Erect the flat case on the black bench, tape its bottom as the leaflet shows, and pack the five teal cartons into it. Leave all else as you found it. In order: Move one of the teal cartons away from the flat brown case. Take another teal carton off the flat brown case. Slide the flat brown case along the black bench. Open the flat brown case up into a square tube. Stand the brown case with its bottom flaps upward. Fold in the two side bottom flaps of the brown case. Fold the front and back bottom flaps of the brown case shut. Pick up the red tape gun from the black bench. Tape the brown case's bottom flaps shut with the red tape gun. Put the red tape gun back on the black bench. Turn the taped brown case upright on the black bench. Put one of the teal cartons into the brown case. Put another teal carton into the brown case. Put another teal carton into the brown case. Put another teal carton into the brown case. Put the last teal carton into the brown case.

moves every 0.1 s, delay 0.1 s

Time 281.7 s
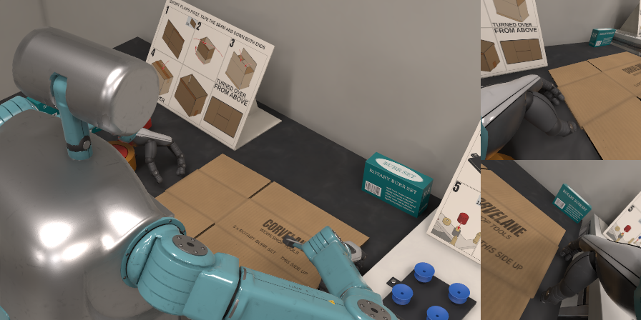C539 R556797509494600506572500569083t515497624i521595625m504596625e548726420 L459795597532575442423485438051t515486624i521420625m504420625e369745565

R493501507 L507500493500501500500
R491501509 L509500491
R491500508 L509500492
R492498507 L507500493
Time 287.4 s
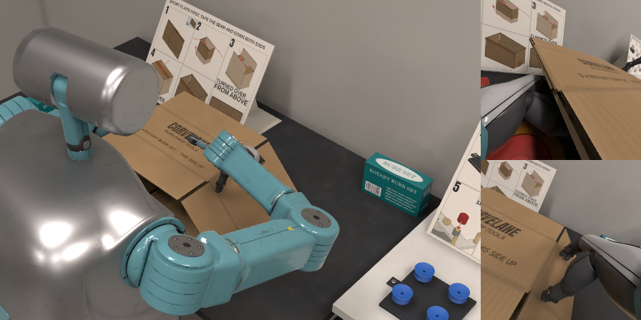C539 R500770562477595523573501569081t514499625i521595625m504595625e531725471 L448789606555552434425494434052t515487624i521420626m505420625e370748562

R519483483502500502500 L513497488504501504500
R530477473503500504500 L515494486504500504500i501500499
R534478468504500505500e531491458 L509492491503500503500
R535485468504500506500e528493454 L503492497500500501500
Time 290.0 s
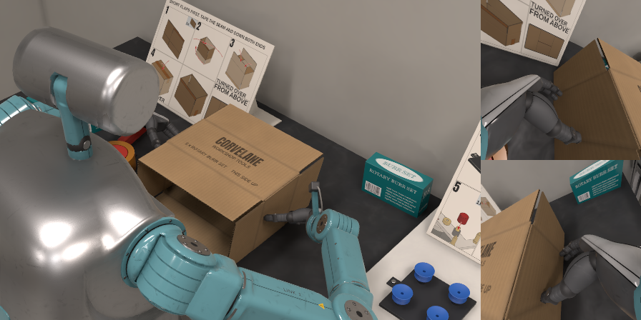C539 R526778538420539546560553559083t515498624i521596625m504595625e543736429 L461778600550540423444447436084t515503624i521404625m504404625e372740571

R488502512 L503502500495497495500
R490500509502502501500 L507500495
R494500505
L503501495500501500500i500502501
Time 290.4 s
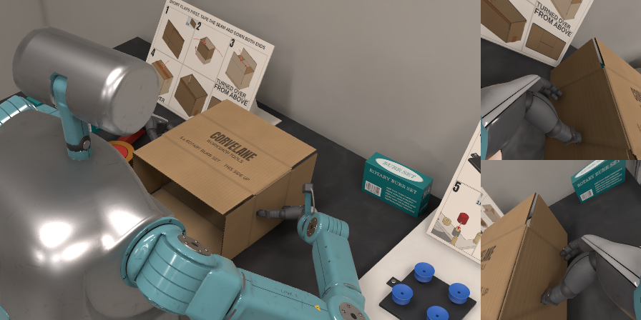C539 R523778542421533552561553559085t514496624i521596625m504595625e541739430 L462778601556532423443447437085t515503624i521403625m504404625e372742569

Rt503504501
Rt504505501 L502501496t501499500
Ri501500500
R499492503498500503500t505506502e504493504 L503492497497501502500i501502500
R500477504494501508500 L505477499492500505500t501499500
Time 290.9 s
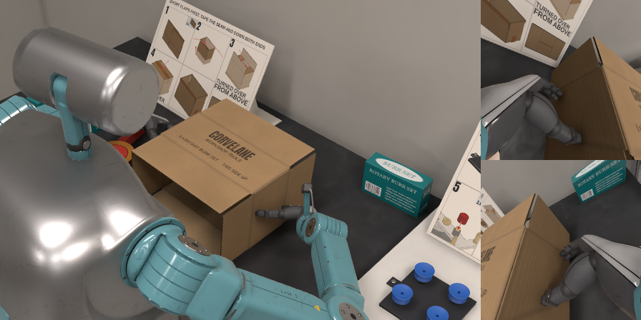C539 R522778542421532552561553559085t513495624i521596625m504595625e540739430 L462777600555532423444447437085t514503624i521403625m504404625e372742569

R502467505490502513500t505506502i501499501 L507467500486499509500t502499500i501503501
R501468504487503517500t506505501 L507468499482498512500i501503501
R501472502485504518500i501498501 L506472498481498513500
R500475501484504519500 L506476497480497513500t503498501i501504501
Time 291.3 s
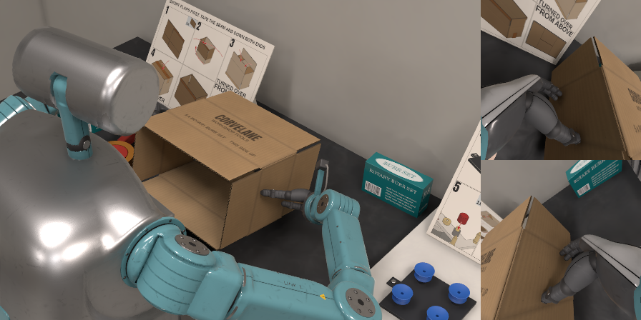C539 R524764543417522551548575546083t514498625i521598625m504595625e545732434 L464764601553522418456425451085t513503624i521403625m504404625e376735576

R499477500484504519500t506504500i501497500 L506478496481497514500t504498501
R498480499484504518500t506503500i500496500 L506480495481497515500
R498482498484505518500 L506482494481497515500
R498485497484505518500 L506485493482496515500t504497501i501504500
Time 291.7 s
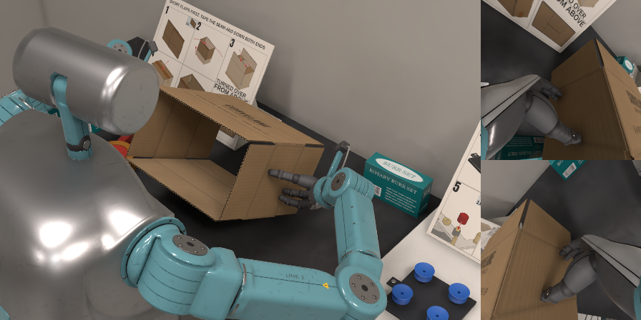C539 R525756542416512552530591528082t516499624i522596625m504595625e546728437 L465756601554512417473408470085t514503624i521404626m504404625e381732579

R497488496484506517500 L505489492482495515500
R496491495484507517500t503502501 L504492492483494515500
R496494495484508516500e503493501 L504495491483493515500t503496501
R496497495484509516500 L503497490484492515500i501502500
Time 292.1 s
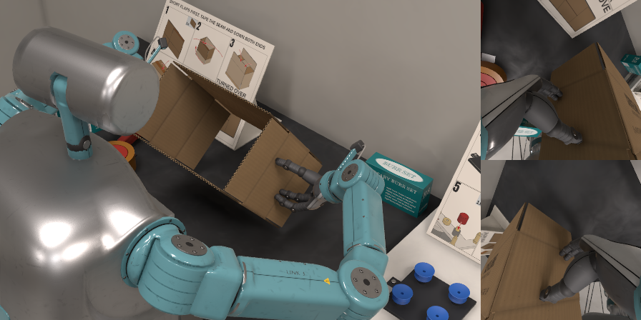C539 R525751540420502559506600505082t518499625i522596625m504595625e547726438 L466751599559502419496400494084t516504625i521405625m504404625e386729582

R495500494483509515500t501501500 L503500490484493516500t502496500
R494503494482508515500t500501500i499498501 L502503490485493517500t501496500i500501500
R494506494482507514500t499501500 L502506490486493518500t500496500
R494509494482507514500t498501500 L501510491486493519500t499497500i499499500m500502500
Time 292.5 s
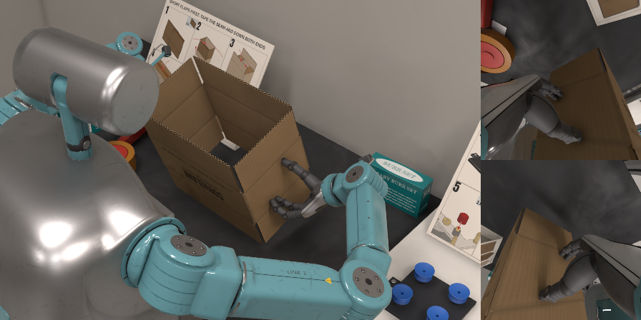C539 R525752537428501569483597482081t518499625i521595626m504596625e547725437 L466752596568500427518403517082t518501624i522406625m504402625e388729582

R493513494482507512500t497500500 L500514490488494517500i499498500
R493518494485506510500i500501499 L499519490490495515500t499498500m500504500
R493521495490503507500t497499499i500502499 L499521491493497511500t499499501m499504501
R494519498495501503500 L501519494t499499501
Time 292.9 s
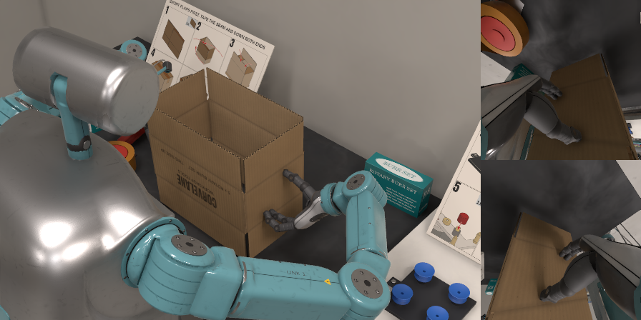C539 R524760534435506576464586462081t517499625i521595625m504596625e547727437 L465760593574506433539415535083t516501624i521404625m504402625e389731581

R496513501t497497500i500503500m501502501 L502514496t499501500i500498500m499502501
Rm501503501 L503507497t499501500m500501501
R497502503t498498500 Lt500501500m501497501
Rm501506500 Lm501495501
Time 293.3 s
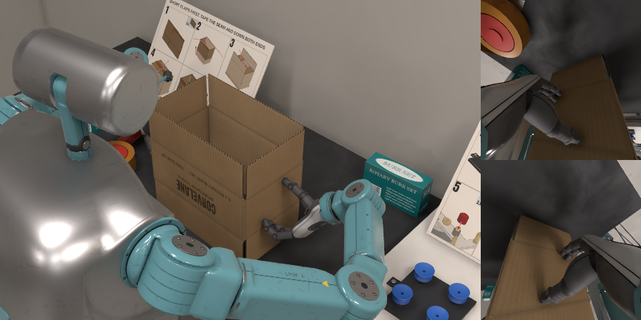C539 R524763533435507575464585461085t515496625i521598625m504595625e546728437 L464763593573506432540415535083t515503624i521402625m503408625e390731581

R500500499 L500501502m502494501
R507500493m501506500 L493500508m502493501
R510499490m500502500 L490500511
R507499493t501500500m499499500 L493499507t500501500m500500499
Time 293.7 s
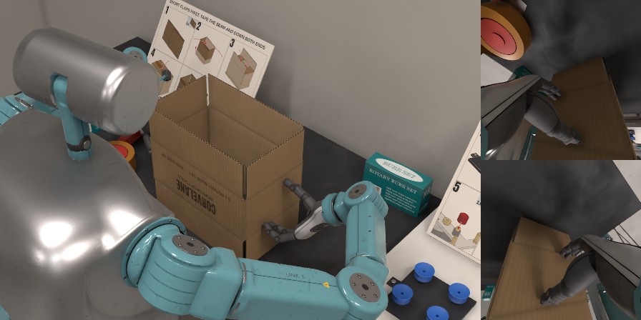C539 R526764531435507575464585461089t514495624i521598625m505600625e546728436 L463763595574506433540415536087t515504625i521402625m505401626e390731581

Rm499497500
hold
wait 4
R501500500
hold
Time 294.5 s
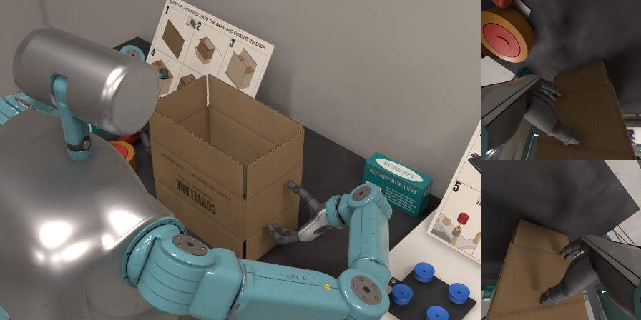C539 R526763530435507575464585461087t515495624i521598625m504598625e546728435 L462763596574506433539415535087t515505625i521402625m505402625e390731582

hold
hold
R505495496504492490500t500503500i500498500m500499500 L497496505510508496500t500499500i500502500m500501500
R510490493509484481500t500508501i500495501m500497500e507482503 L493491510519516491500t501493501i500505501m500503500
R512488492511479477500t500503500i500499500m500499500 L492487512523520489500t500499500i500501500m500501500
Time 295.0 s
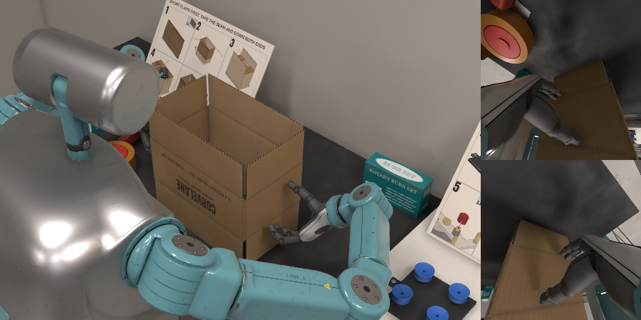C539 R528762529430510571475589463085t515497624i521596625m504597625e548724435 L461762597569510428538411524086t515504625i521404625m505403625e391728583

R511488493511479476500t500499500m500499500 L492487511523521489500t500493501i500505501m500503500
R510486493511479477500 L493486510523522488500t500502499i500499499m499500500
R510485493512479477500 L493486510523521488500
R509485494512478478500 L494485509522521487500t500503499m500499500
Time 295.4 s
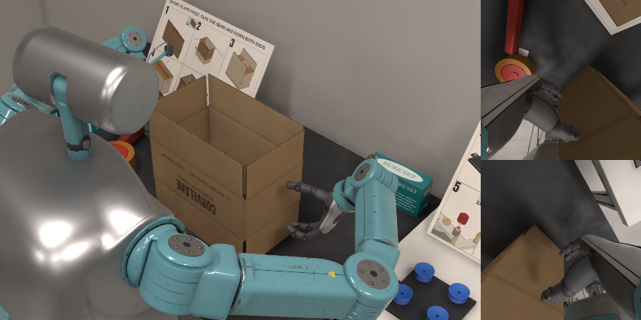C539 R532757525417527550517596476083t515498624i521596625m504596625e550717436 L457757601547526416523404483079t515500625i521406626m504405625e389723585

R509485494512478479500 L493485508521522487500i500498500
R508484495513478479500 L494485507521522487500e489488503
R507484495513477480500 L495484507520522487500
R506484496513476481500 L495483506519523487500
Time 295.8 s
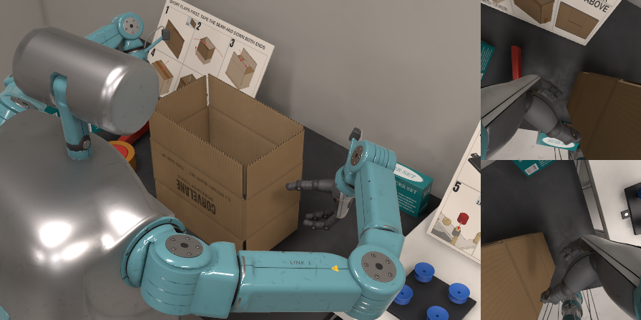C539 R536751522416547529550587505083t515498624i521596625m504596625e552712434 L453752605527545415494413452083t515502624i521404625m504404625e385719585

R505484496513476481500 L496484505519524487500
R504484497513476482500 L496484504518524487500
R504484497513475483500e503490493 L496484503517524487500
R503484498513475483500e503489493 L497484503517525487500
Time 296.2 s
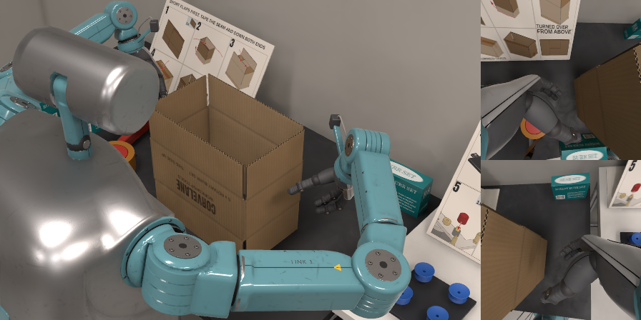C539 R538746520423563513563569535083t515498624i521596625m504596625e553709432 L451746607510562422463430439083t515502624i521404625m504404625e382717585

R502485498513474484500 L498485502516526487500
R501485498513474485500 L498485501515526487500
R500485498513473485500 L498486500515526487500
R499486499512473486500 L499486500515527487500
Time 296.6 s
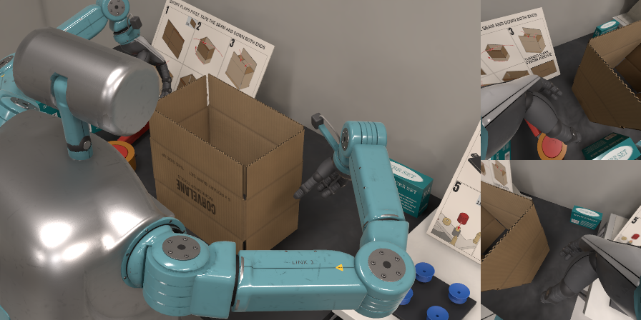C539 R539740518439579500557544569083t515498624i521596625m504596625e553706429 L450740609498578438430454446083t515502624i521404625m504404625e379715585

R499487500512472486500 L499487499514527488500
R499488501511472487500 L500488498513528489500
R497488501511471488500 L501489497512528489500
R496490502510471488500 L502489497512529489500
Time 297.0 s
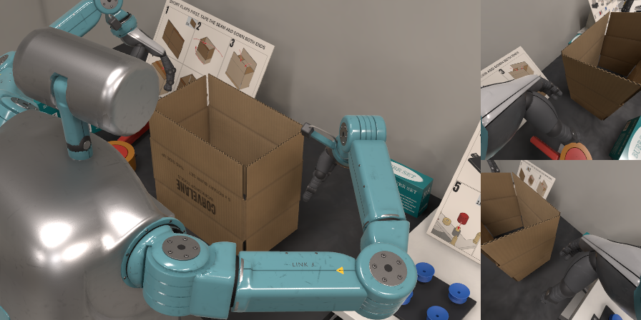C539 R540734518461592493526519595083t515498624i521596625m504596625e554705428 L449735609491591460405481476083t515502624i521404625m504404625e378714585

R496491502510470489500 L502490496512529490500
R495492503509470489500 L503492495511530491500
R494493504509470490500e499497510 L504494494511530492500
R493494504508470490500 L504494493510530492500
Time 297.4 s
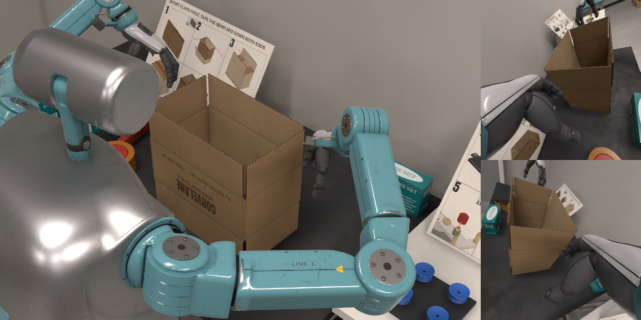C539 R539731519478597493490505599083t515498624i521596625m504596625e553706431 L450731608492597477401495512083t515502624i521404625m504404625e380715586

R493495505507469490500 L505495492510530492500
R492497506507469490500 L506497492510531493500e513498504
R492498506506471491500 L506498492509529494500e509492504
R495499504504481494500 L504499495506518497500e505493503
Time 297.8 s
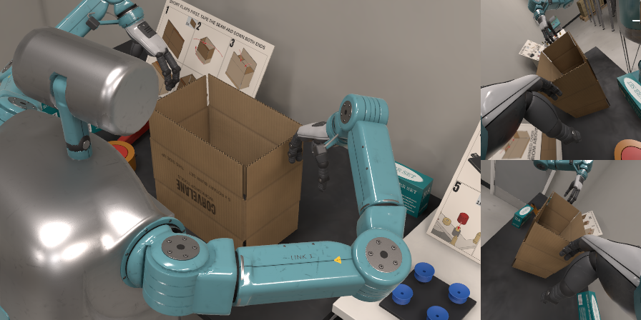C539 R536729521495600497448499585083t515498624i521596625m504596625e553705437 L452729605497600495415501553083t515502624i521404625m504404625e385715587

L501499498502507499500e502496501
R499500500500499500500
R500500500
hold
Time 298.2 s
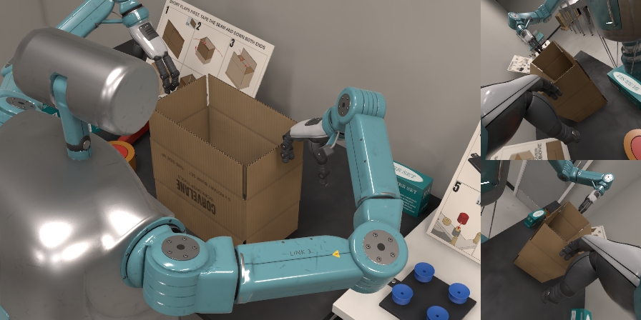C539 R535729522500600500434500575083t515498624i521596625m504596625e552705440 L453729604500600500425500567083t515502624i521404625m504404625e387713587

R493502503 L505501494
R481504509499501500500 L513503482
R474507515 L519505474
R473509520 L523508474
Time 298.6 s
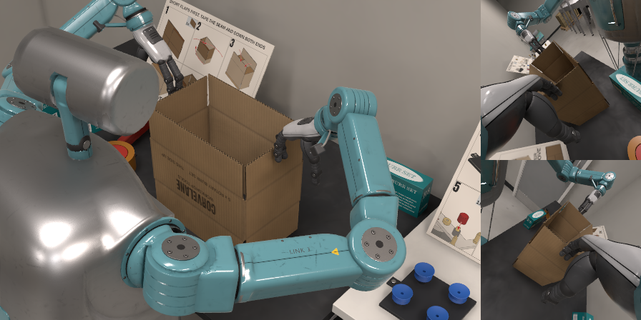C539 R530730525500600499435500576083t515498624i521596625m504595625e552705441 L457730600500600500425500566083t515502624i521404625m504405625e387714587

R476515522 L523514477
R479522520m501503500 L521521479
R483527517m501503500 L518527483m500497500
R487532513 L514532486m500499500
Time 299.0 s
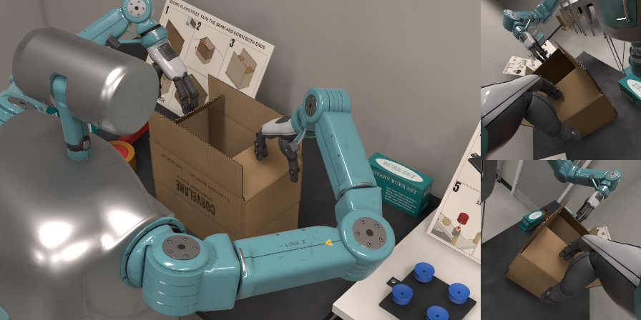C539 R521736533500600500435500576082t515498624i520594626m504596625e549708449 L465736590500600500425500566082t515502624i521406626m504404625e390718587

R492536508e496514503 L509535492
R497538502i501503499 L504537497i500497500
R504537496i501501500 L497537503
R509535491 L491536509m499499501
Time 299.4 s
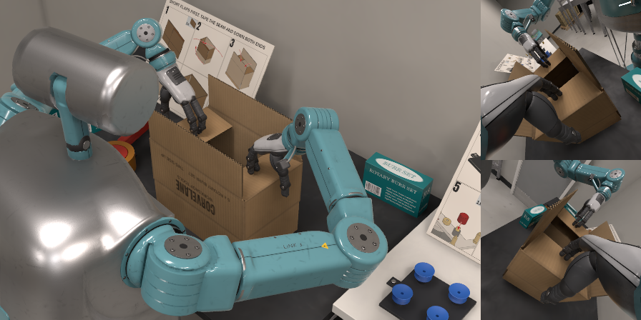C539 R518752536500600500435500576084t515498624i521596625m504596625e547716450 L468751587501600499425501566083t515502624i521403625m504404625e389725584

R515530485 L485531515i500501500
R520525481i500499500 L480525520
R518518482m500498501 L482518518
R511510490i499498500 L489509511i500502500
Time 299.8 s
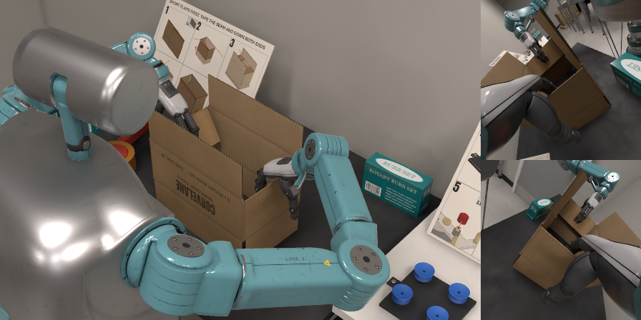C539 R524761530499600500435499576085t515498624i522597625m504598625e548720444 L463761593501600499425501567085t515502624i521403625m504402625e385727583

Li500502500m500503500
Ri499497500m500496500
Ri500497501 Li500502500m500504500
Li500502500
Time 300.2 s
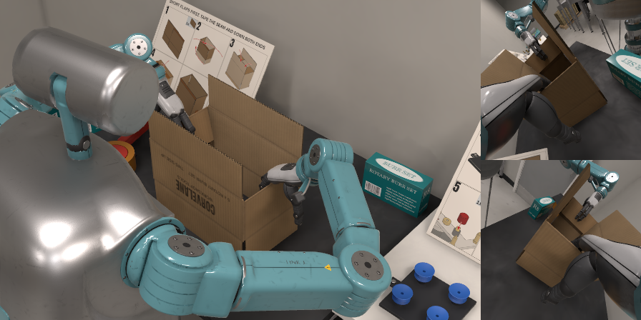C539 R525762529499600500434500575084t515498624i521597625m504597625e548721442 L461762594501600499425501567084t515502624i521403625m504402625e384727582

Rm500496500 L499501501m501504500
Li500502501
Ri500497500 Li500502501m501504500
hold
R496496504 L506495495
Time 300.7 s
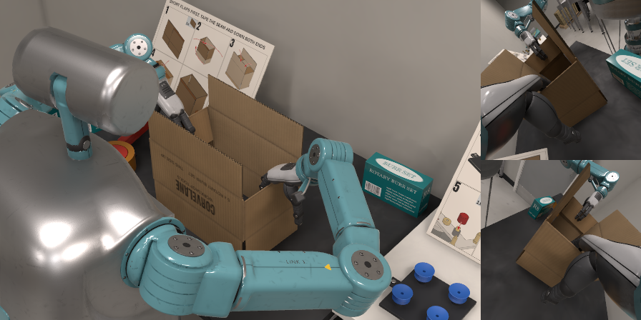C539 R525762529500600500434500575083t515498624i521596625m504596625e548721442 L461762594500600500425501567083t515502624i521404625m504403625e384727582

R486485515m499496501 L517485485m500504501
R481472521 L521472481
R485461517 L516461485
R491454509i500501500m500499500e501474515 L509453491i500499500
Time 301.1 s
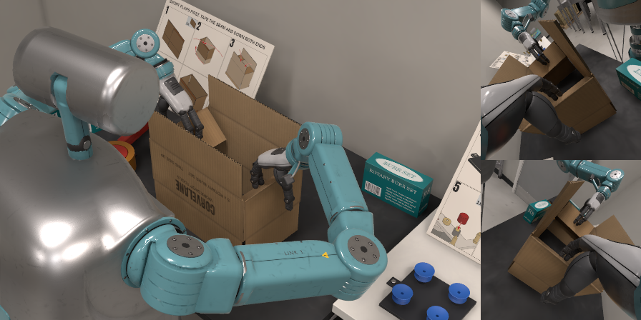C539 R519754535500600499435500576081t515498624i521594625m503594626e547718448 L467754588500600500425500566081t515502624i521405626m505406626e388726583

R496449503i500502500m500502499e503471510 L504449496m499499500
R499447501m501503499e502471508 L501447499m500498499
R500447501 L499447500m500497499
R492452500501501500500t500505500i500494500m500495500 L507452501500498500500t500494500i500504500m500504500
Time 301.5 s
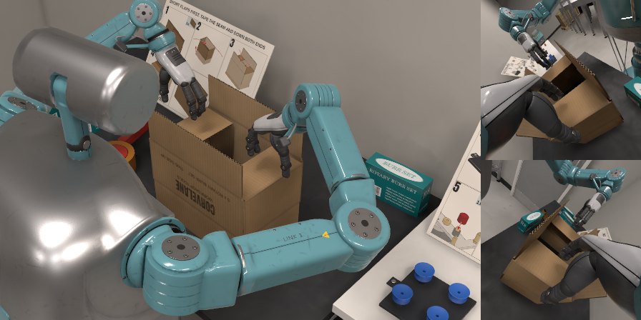C539 R518732536500600500435500576083t515498624i521596625m504595625e548707453 L469732587500600500425500566082t515502624i521404626m504406625e394719586

R476462499502503498500t500511500i500490500m500495500 L522462503500494500500i500510500m500505500
R462475499503504497500i500495500m500495500 L536475506500491500500t500495500m500505500
R453486500504503497500t500504500i500496500m500495500 L545486508500491499500t500495500i500503500m500505500
R448495501504503497500i500499500m500499500 L549495509501491499500t500498500i500498500m500501500
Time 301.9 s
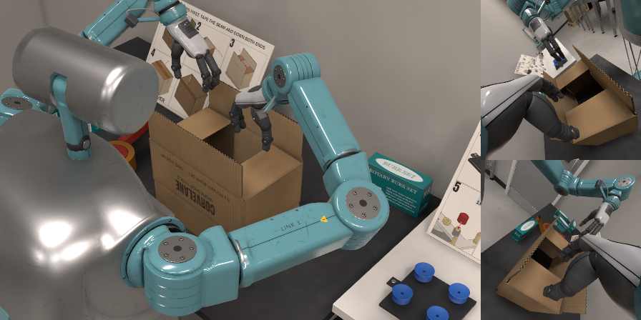C539 R507718537503600503438500578067t515507625i521588625m504590625e547698457 L479718588500600500419500559070t515496624i521413626m504410625e406711588

R446501501503503497500t500506500i500494500m500498500 L551501508501492499500t500491500i500503500m500503500
R447507501503503498500t500501500i500499500m500498500e488491520 L550508507501492499500t500498500i500501500
R449513502503503498500t500505500i500497500m500497500e486495522 L549514506501492499500t500495500i500502500
R455522505504503498500t500498500i500501500 L543523503501491499500t500501500m500502500
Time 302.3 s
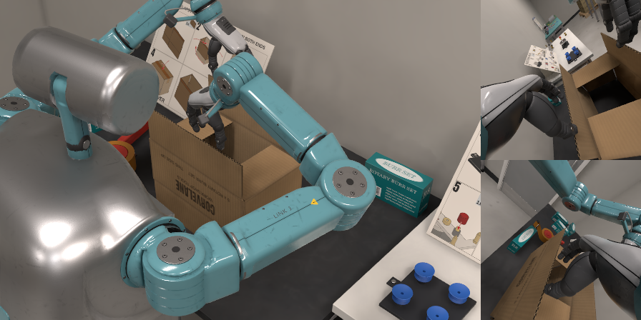C539 R485719538508599507442499581061t515510625i521584625m504587625e543695464 L500719591501600500413500550062t515491624i521414626m504413625e422707585

R465533508504503497500i500501500 L533534499502490499500m500501500e512512493
R478531507503503498500 L520532498501492498500t500502500e501515497
R490516503 L509518499501496498500
R498504500501500500500
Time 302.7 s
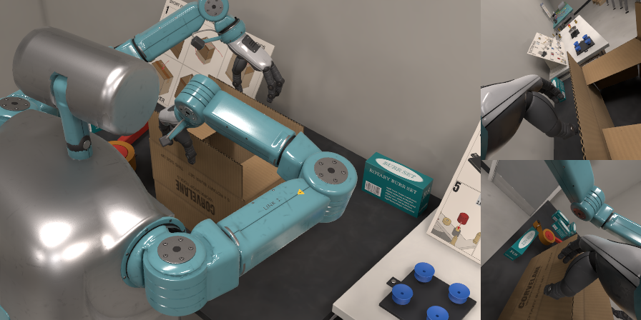C539 R472731541512599511445498584062t515508625i521585625m504586625e537698473 L512730591501600501408501539062t515491624i521414626m504414625e430710582

hold
R501500500
hold
hold
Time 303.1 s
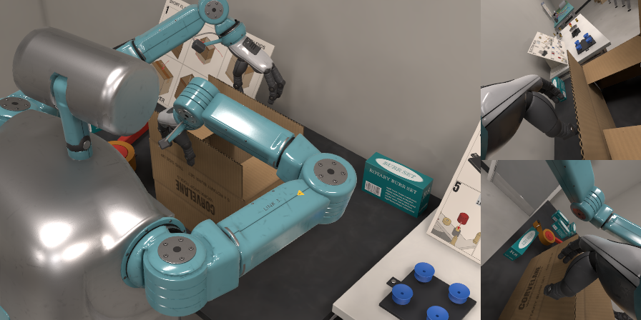C539 R472731541512599512445497583062t515508625i521585625m504586625e537698473 L513730591502600502408501539062t515492624i521414626m504414625e429711582

R510499509 L490500490
R519500518 L481501480499501501500
R522504522499500501500 L477505477
R522509522498500502500 L479511479499500502500
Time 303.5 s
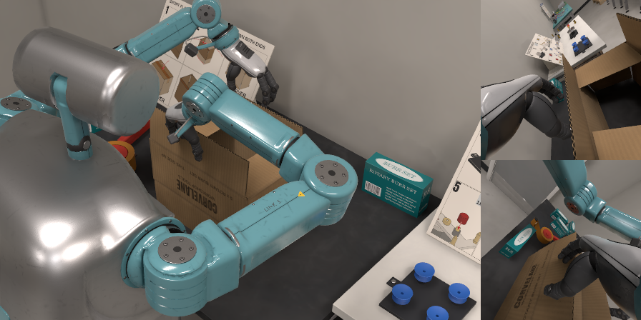C539 R477731545512599511444497583062t515508625i521585625m505585625e537699472 L508731586502600501408501539062t512491624i521414626m504414625e425713583

R521517520498501502500 L482518481498500502500t505502500
R520524518498501502500m498503501 L484525483t510505501
R516531514497501501500 L488532488497500502500t512505501
R511533509497501501500m497502502 L492534493t513505501
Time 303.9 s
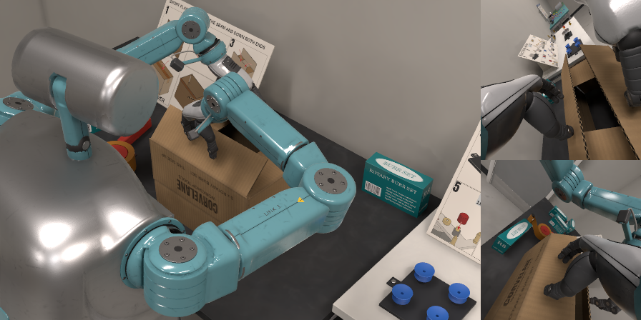C539 R484737552508599510444496583062t515508625i521585625m505585624e537703472 L500737578500600501408500540060t509489624i521414626m504414625e417719584

R506524504m498502502 L496524497498499501500t511505501
R503511501498501500500 Lt509504501
Lt507503500
hold
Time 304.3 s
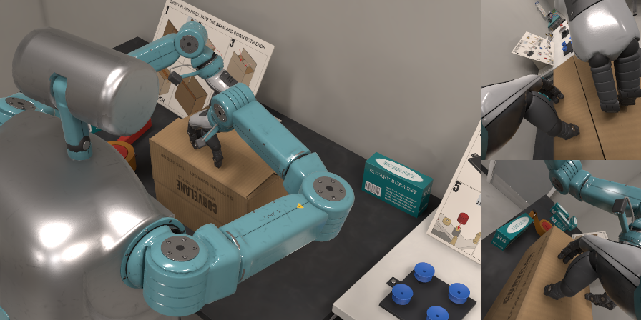C539 R485743554506599508444497583062t515508625i521585625m504586625e537708472 L499744577499600500408499540064t518493625i521414626m504414625e414723584

Lt504501500
R499492498 L502492503t502500500
R494470493 L507470507
R492452489499502500500e502469502 L511453511499500499500t500499500
R495445488500504500500e503465499 L511448511498501498500t499499500
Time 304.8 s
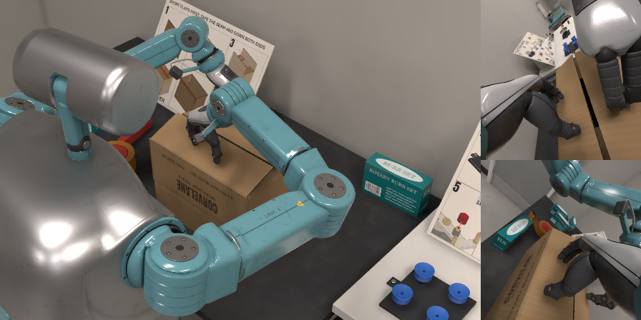C539 R484738553507600507445498583063t515508625i521585625m503587626e537705473 L500738578498600499408499540064t520494624i521414626m504414625e416720584

R511451485501509501500m501499500 L509455510494502496500t496495500i500503500m500505500
R535463481503515502500m501499499 L506467507488503494500t496495500
R553476477504517502500 L500479501484504492500t497495500i500503500m500505500
R561484476503515502500 L491487494483505492500t498496500i500504500m500504500
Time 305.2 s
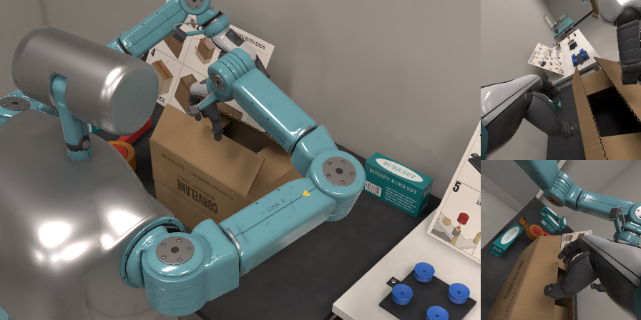C539 R490718546506599509456495590063t515508625i521585625m504586626e541693467 L504720582503599489409508542058t517490625i521416626m504418625e424711584

R563489476502512501500 L482495486483506494500t499496500i500504500
R563492476502510501500e519502453 L476502479485506496500t500496500i500504500m500502500
R564494475502510501500e515502453 L474508474487505498500t500494499i500504499m500503499
R564495475502510501500 L474511473490504500500t500499500i500502500m500501500
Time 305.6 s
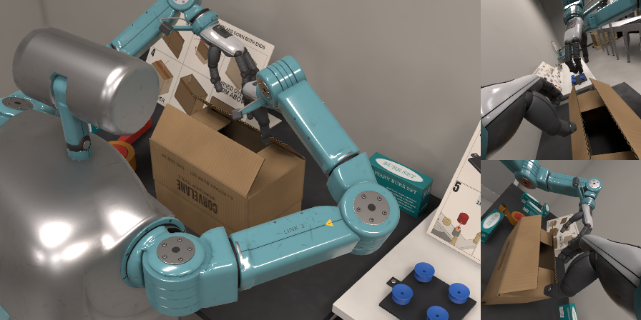C539 R516713536506599512474490596062t515508625i521585625m504586625e551694447 L498717576510593466414526545049t515486625i521421626m504422625e419717584

R563496475501509501500 L473513473492503501500
R563497475501509501500 L473514473493503502500e472518497
R564497476502509501500 L474515473494503503500e473514497
R564497476502509500500 L475516474495503504500
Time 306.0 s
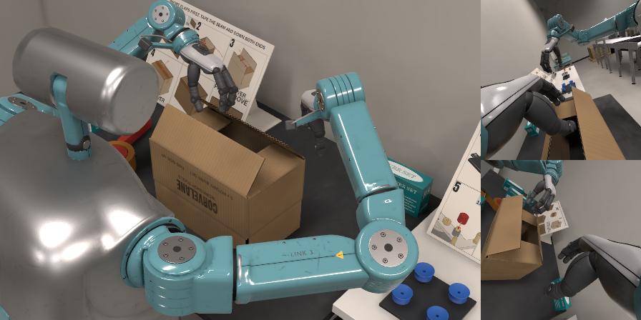C539 R542711525506599514487487598062t515508625i521585625m504586625e554696430 L486721564508589454416531545047t515484624i521423626m504423625e407726583

R564498475502509500500 L474517474496503505500
R564498475502509501500 L474518474497503505500
R564499475502510501500 L475519474498504506500
R564499476502511501500e499497489 L476519474498504507500
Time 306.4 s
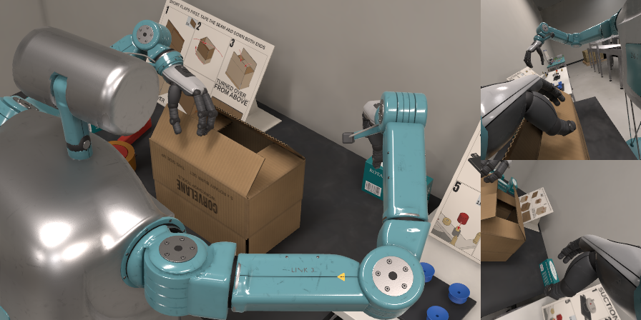C539 R569710514506598517501483599062t515508625i521585625m504586625e554698420 L475728553501586449416528547047t515484624i521423626m504422625e396732581

R564500476502511501500e500495495 L476519475499503508500
R563499476502512501500e500495501 L476520475500503510500
R561500476503515501500 L477521476502504512500
R559500477504520502500 L479523476503505514500
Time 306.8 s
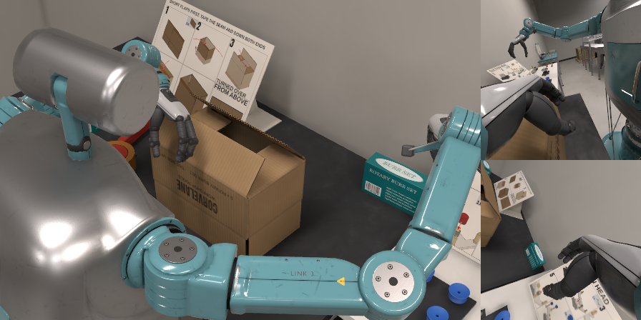C539 R596709503507598519517480597062t515508625i521585625m504586625e554696418 L464736542488585449416519551047t515484624i521423626m504422625e387734579

R545501483503518502500 L484519482503504512500
R522500492 L492509491501502507500
R505500499500503499500 L497502498
hold
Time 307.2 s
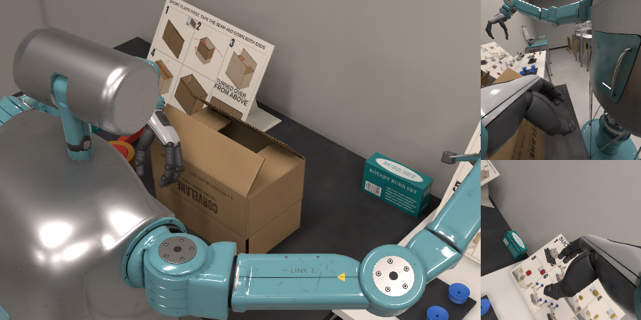C539 R614710495508597521537477590062t515508625i521585625m504586625e554695419 L456744535472584453417504555047t515484624i521423626m504422625e386734579

hold
hold
B500506500
B500516500
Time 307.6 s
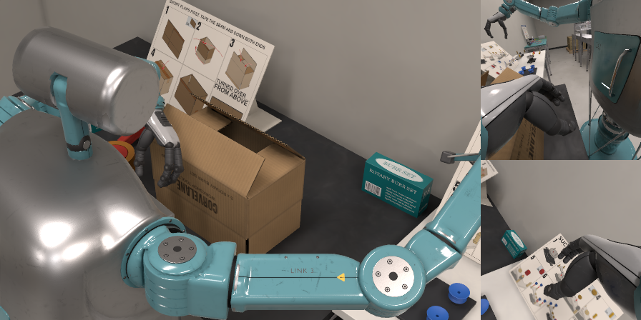C539 R614710496509597521538477590062t515508625i521585625m504586625e553695420 L456744535472584453417504555047t515484624i521423626m504422625e385734580

B500527500
B500537501
B500546501
R499499501 B500553501
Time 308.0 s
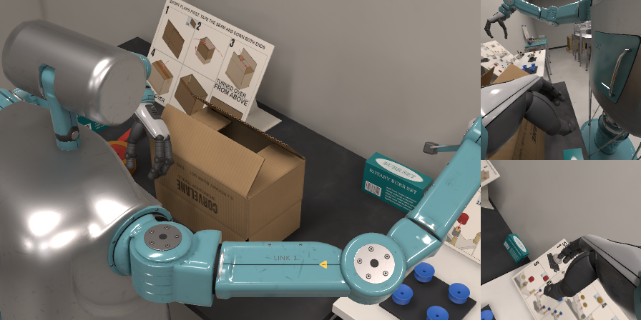C539 R607710504509597521538477590062t515508625i521585625m504586625e547695427 L449744543472584453417504555047t515484624i521423626m504422625e379734587

B500558501
B500562501
B500565501
B500565501
